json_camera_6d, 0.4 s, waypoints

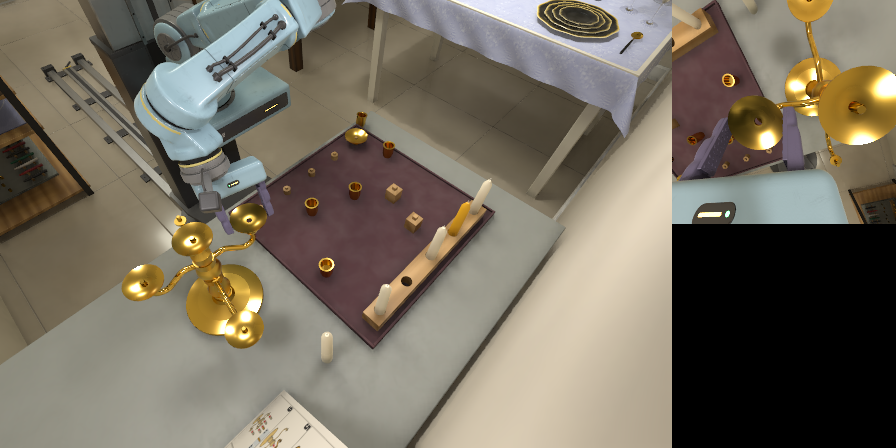R -168 1 579, 22 82 52, -84 43 -33, 60. Camera 684, 2 -58 -82
{"arm": {"position": [-0.168, 0.001, 0.579], "rotation": [0.497, 0.369, -0.785, -0.840, 0.431, -0.330], "gripper": 0.060}}

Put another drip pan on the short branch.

{"arm": {"position": [-0.168, 0.011, 0.592], "rotation": [0.499, 0.375, -0.781, -0.840, 0.432, -0.329], "gripper": 0.050}}
